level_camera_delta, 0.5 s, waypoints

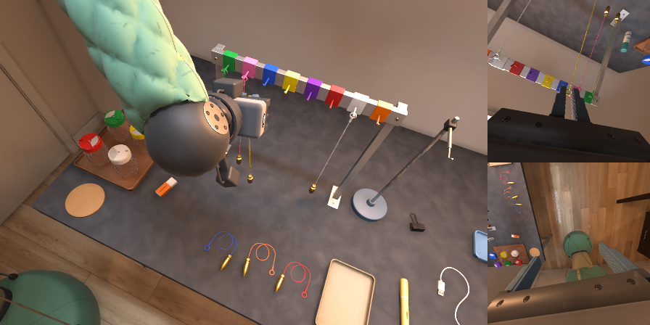R -299 145 -97, 0 100 0, -29 0 -96, 110. L 25 343 350, 35 51 79, -94 17 30, 12. Camera 714, 4 84 54, 100 -5 0

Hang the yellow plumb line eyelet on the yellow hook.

R500500500 L552500512524510508489
